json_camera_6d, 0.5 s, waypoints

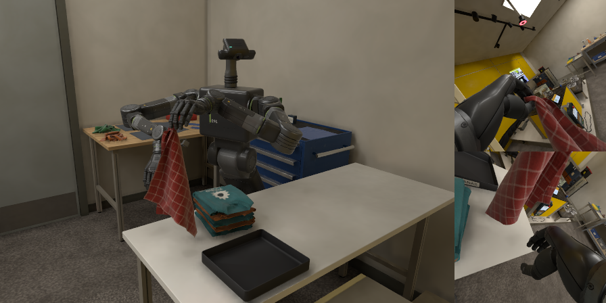R -271 149 1374, -2 96 29, -15 29 -95, 39, tips 15 20 124, 21 74 125, 4 74 125, -13 75 122, -28 76 110. L -171 -81 1119, -37 84 -40, 33 52 79, 0, tips 16 -46 121, 21 -58 125, 4 -54 123, -13 -53 122, -28 -55 109. Base. Camera 1482, 2 -96 -29
{"right": {"position": [-0.271, 0.149, 1.374], "rotation": [0.989, 0.060, -0.138, -0.150, 0.289, -0.946], "gripper": 0.039, "thumb": [0.015, 0.020, 0.124], "index": [0.021, 0.074, 0.125], "middle": [0.004, 0.074, 0.125], "ring": [-0.013, 0.075, 0.122], "little": [-0.028, 0.076, 0.110]}, "left": {"position": [-0.171, -0.081, 1.119], "rotation": [-0.870, -0.159, 0.467, 0.329, 0.520, 0.789], "gripper": 0.000, "thumb": [0.016, -0.046, 0.121], "index": [0.021, -0.058, 0.125], "middle": [0.004, -0.054, 0.123], "ring": [-0.013, -0.053, 0.122], "little": [-0.028, -0.055, 0.109]}, "base": [0.000, 0.000, 0.000]}

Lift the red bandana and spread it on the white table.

{"right": {"position": [-0.271, 0.148, 1.374], "rotation": [0.989, 0.061, -0.138, -0.150, 0.289, -0.946], "gripper": 0.039, "thumb": [0.015, 0.020, 0.124], "index": [0.021, 0.074, 0.125], "middle": [0.004, 0.074, 0.125], "ring": [-0.013, 0.075, 0.122], "little": [-0.028, 0.076, 0.110]}, "left": {"position": [-0.170, -0.079, 1.118], "rotation": [-0.870, -0.159, 0.467, 0.329, 0.519, 0.789], "gripper": 0.000, "thumb": [0.018, -0.056, 0.116], "index": [0.020, -0.047, 0.121], "middle": [0.004, -0.053, 0.123], "ring": [-0.013, -0.053, 0.122], "little": [-0.028, -0.055, 0.109]}, "base": [0.000, 0.000, -0.001]}
